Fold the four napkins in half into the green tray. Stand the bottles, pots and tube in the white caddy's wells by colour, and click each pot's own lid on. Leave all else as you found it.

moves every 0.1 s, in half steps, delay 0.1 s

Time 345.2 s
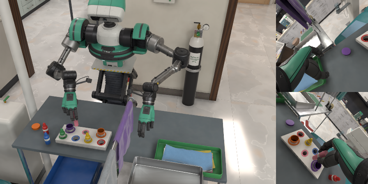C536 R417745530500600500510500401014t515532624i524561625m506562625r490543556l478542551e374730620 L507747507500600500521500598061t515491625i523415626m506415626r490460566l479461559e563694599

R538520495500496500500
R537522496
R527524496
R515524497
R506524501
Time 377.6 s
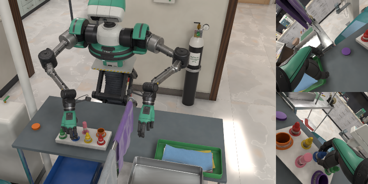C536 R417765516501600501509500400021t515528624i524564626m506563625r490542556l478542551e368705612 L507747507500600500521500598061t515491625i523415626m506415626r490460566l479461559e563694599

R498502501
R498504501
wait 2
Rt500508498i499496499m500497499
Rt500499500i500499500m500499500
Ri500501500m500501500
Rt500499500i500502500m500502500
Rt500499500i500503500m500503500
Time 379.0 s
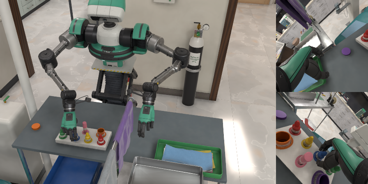C536 R417767517501600500509500400034t515522624i524571626m506570626r490540559l478540553e368705612 L506747507500600500521500598061t515491625i523415626m506415626r490460566l479461559e563694599

R500494500r500500502l500500503
R501486502r500500502l501500502
R501474502
R500462500r500500502
R500454500l500500501
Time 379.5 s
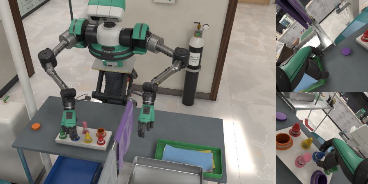C536 R417763517501600500509500400034t515522624i524571626m506571626r490540564l479539559e367704612 L507747507500600500521500598061t515491625i523415626m506415626r490460566l479461559e563694599

R500450500e494474499
R501458502r500500501e496476498
R501478502
hold
hold
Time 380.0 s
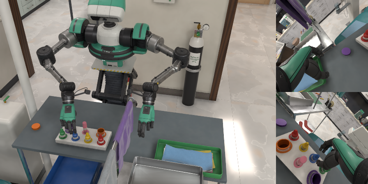C536 R417754517501600500509500400034t515522624i524571626m506571626r490540566l478539560e366699612 L507747507500600500521500598061t515491625i523415626m506415626r490460566l479461559e563694599

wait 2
R498482501498502501500t500499500i499501500m500501500
R496466505500506503500t500498500i499502500m500502500
R490462507500510503500m500502500
R487472509501512502500t500498500i500502500m500502500
R476482514500514500500t500498500i500502500m500502500
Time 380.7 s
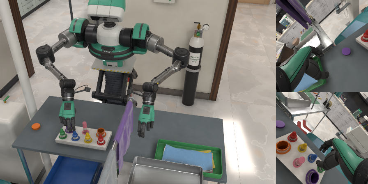C536 R416750517500600500506500400036t515521624i523573626m506572626r490540566l478539560e365697612 L506747507500600500521500598061t515491625i523415626m506415626r490460566l479461559e563694599

R467490523500518500500t500498500
R452494529500522500500t500498500i500502500m500502500
R441496534500524500500t500498500e457492533
R429496538500528500500t500497500i500503500m500503500e455490537
R424496541502530499500t500498500i500502500m500502500e454494539
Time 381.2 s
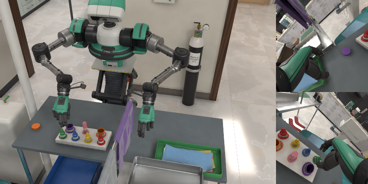C536 R406746523500600499488499401042t515518624i523576626m506576626r490540566l478539560e357695617 L507747507500600500521500598061t515491625i523415626m506415626r490460566l479461559e563694599

R423498540503530500500t500497500i500503500m500503500e460496538
R423504537501528502500e465500537
R425508533500530500500t500495500i500504500m500504500e468500537
R426516534500530500500t500498500i500502500m500502500e471502535
R426522534503530500500t500495500i500504500m500504500
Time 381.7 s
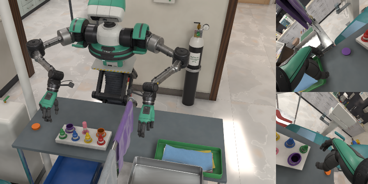C536 R385747533500600499461499408051t515514624i523580626m506580626r490540566l478539560e347695628 L507747507500600500521500598061t515491625i523415626m506415626r490460566l479461559e563694599

R428524533503528500500t500498500i500502500m500502500
R431528531500524500500t500496500i500504500m500504500
R437530529500520500500
R442532526500516500500
R447536522500514500500
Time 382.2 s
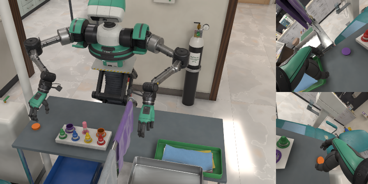C536 R368753541500600500442500419060t515509624i523584626m506584626r490540566l478539560e340697637 L506747507500600500521500598061t515491625i523415626m506415626r490460566l479461559e563695599

R453542516500512500500
R460546513501508502500e495508513
R471544508501504502500e497506507
R482540505e500508503
R490540502
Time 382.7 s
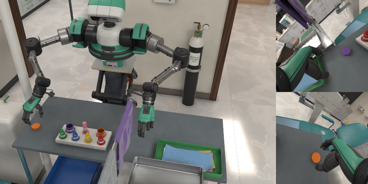C536 R355764545500600500434500425062t514508624i523585626m506586626r490540566l478539560e338699641 L506747507500600500521500598061t515491625i523415626m506415626r490460566l479461559e563695599

R494534502
R497520500
hold
hold
hold
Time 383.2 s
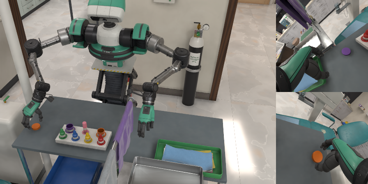C536 R354771546500600501433500425062t515508624i523585626m506586626r490540566l478539560e339702641 L506747507500600500521500598061t515491625i523415626m506415626r490460566l479461559e563695599

hold
hold
hold
R502498499
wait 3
R500504500
R501510502
R501516502
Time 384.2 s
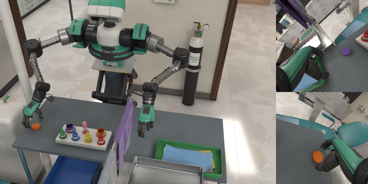C536 R354771545500600500434500425062t515508624i523585626m506586626r490540566l478539560e339702641 L507747507500600500521500598061t515491625i523415626m506415626r490460566l479461559e563695599

R502516499
R500514500
R500512500
hold
R500502500
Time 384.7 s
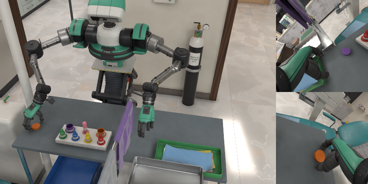C536 R354775545500600500434500425062t515508624i523585626m506586626r490540566l478539560e339703640 L506747507500600500521500598061t515491625i523415626m506415626r490460566l479461559e563695599

hold
Rt500506500i500497500m500495500
hold
Ri500497500m500495500
Rt500504500i500496500m500494500
Rt500504500i500496500m500494500
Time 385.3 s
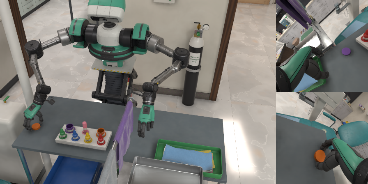C536 R354776545500600500434500425054t515513624i523583626m506581626r490540566l478539560e339703640 L506747507500600500521500598061t515491625i523415626m506415626r490460566l479461559e563695599

Rt500504500i500495500m500494500
Rt500504500i500495500m500494500
Rt500499500i500494500m500499500
Ri500494500m500500499
Ri500493500
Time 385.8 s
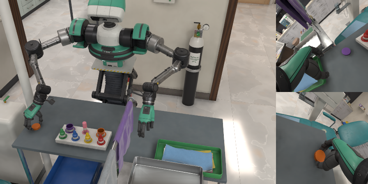C536 R354776545500600500434500425043t515516625i523575626m506574626r490540566l478539560e339703640 L506747507500600500521500598061t515491625i523415626m506415626r490460566l479461559e563695599

Rt501508499i500496499m500495499
Rt502525495i499490497m500488497r500501498l501500498
Rt504538489i498484495m499483494r500500497
Rt503537489i498483495m499483494r500500497l501500497
Rt502528493i498487497m499487496r500500497
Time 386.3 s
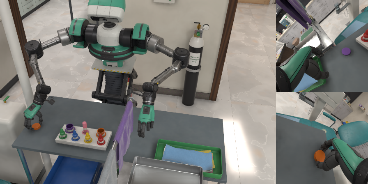C536 R354776545500600500434500425039t515518624i524571625m506572625r490540564l479539558e339703640 L506747507500600500521500598061t515491625i523415626m506415626r490460566l479461559e563695599

Rm500487496r500500497l501500498
Rr500500497l500500498
Rr500500497l500500498
hold
Rr500501497l500501498
hold
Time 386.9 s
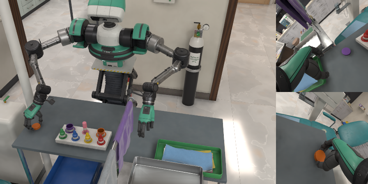C536 R354776545500600500434500425039t515518624i523572625m506572625r490540559l479539554e339703640 L506747507500600500521500598061t515491625i523415626m506415626r490460566l479461559e563695599

R500492500
R501478502r500501499l500501498
R501466502
R503462500
R507460500r500502499
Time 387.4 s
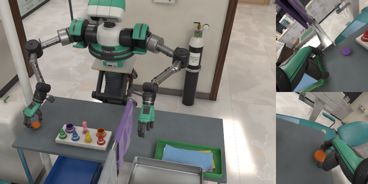C536 R354772545500600500434500425039t515518624i523572625m506572625r490541557l478541551e339702641 L506747507500600500521500598061t515491625i523415626m506415626r490460566l479461559e563695599

R512458499
R519458499500496500500e499484498
R530458501500492500500e499480498
R541456503500490500500
R551458503500488500500
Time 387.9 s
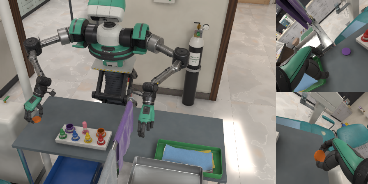C536 R359761545500600500436500424039t515518624i523572625m506572625r490543556l478541551e338698641 L506747507500600500521500598061t515491625i523415626m506415626r490460566l479461559e563694599

R556462500500486500500
R555470498502484499500
R552476498502482499500
R550480499500480500500
R552484498500478500500
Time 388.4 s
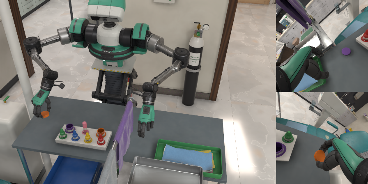C536 R371753545500600500445500417039t515518624i523572625m506572625r490543556l478541551e339696639 L507747507500600500521500598061t515491625i523415626m506415626r490460566l479461559e563694599

R554486497500476500500e507492485
R555486495500474500500e507490485
R555486495500472500500
R555486495499470498500
R556488493499468498500
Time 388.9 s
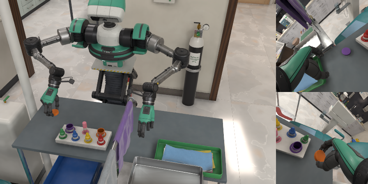C536 R385749544499600500464500407039t515518624i523572625m506572625r490543556l478541551e341695635 L507747507500600500521500598061t515491625i523415626m506415626r490460566l479461559e563695599

R558490491500466500500
R558492491502466499500
R556494490500466500500
R558496489500468500500e517498479
R558496486500468500500t501528493e520494473
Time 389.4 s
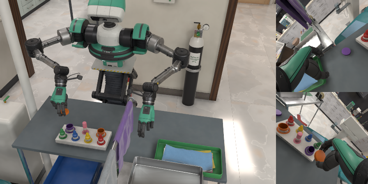C536 R402746542500600500496500400039t515518624i523572625m506572625r490543556l478541551e345695630 L507747507500600500521500598061t515491625i523415626m506415626r490460566l479461559e563695599

R557496484499468498500
R557500484499470498500
R557500484500470500500
R557502484500468500500
R557500484499470498500
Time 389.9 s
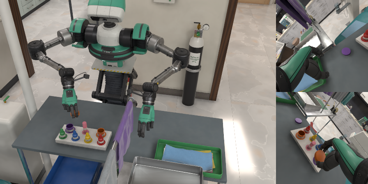C536 R417746538500600500525500403039t514518624i523571625m506572625r490543556l478541551e351695623 L506747507500600500521500598061t515491625i523415626m506415626r490460566l479461559e563695599

R556500483499472498500t503531491i498484496m500484494
R555500484500472500500t503530492i498485496m500485495e534498471
R552502483500474500500t503527493i499486496m500486495
R551502482500476500500
R551502482499478498500i498487497
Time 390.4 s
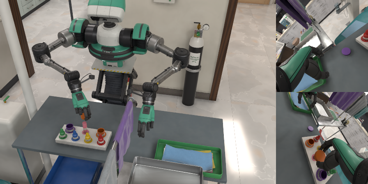C536 R432746534500600500550500413039t514518624i524571625m506572625r490543556l478541551e360696615 L507747507500600500521500598061t515491625i523415626m506415626r490460566l479461559e563695599

R548502481499480498500t503531491i498485496m500485494
R545508481500482500500t504535489i498483495m500483493
R546514478498482501500t505539487i497481495m500481493
R544520476497484500500
R538526478499488498500
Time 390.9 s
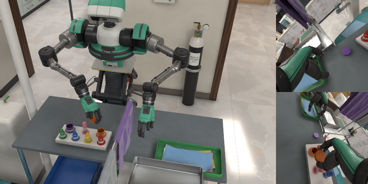C536 R443748529500600501563501423038t514518624i524571625m506572625r490543556l478541551e371698608 L506747507500600500521500598061t515491625i523415626m506415626r490460566l479461559e563695599

R527532483500492500500
R516534489
R507532493e515508497
R502534496t503531491i498484496m500485495l500501500
R502524499t503527493i498486497m500487496
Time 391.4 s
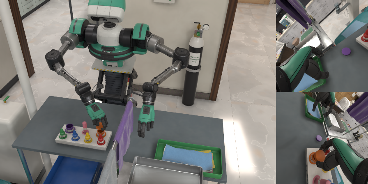C536 R451757524500600500570500428038t514518624i523571625m506572625r490543556l478541551e380702606 L507747507500600500521500598061t515491625i523415626m506415626r490460566l479461559e563695599

R500514500
R500502500
hold
hold
R501500502495500503500
